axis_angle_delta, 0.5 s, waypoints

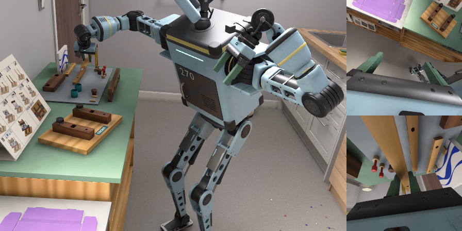R 267 -719 119, -32 -42 -85, 79 -62 1, 23. L 309 320 385, 43 -26 -86, -51 -86 0, 110. Base. Camera 1147 1027 765, -60 -66 -45, -77 64 8

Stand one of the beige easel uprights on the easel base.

right position: 0.0 0.0 12.2; rotation: 0.62 0.33 -0.71 0.3; gripper: 0.0
left position: 0.0 0.0 0.0
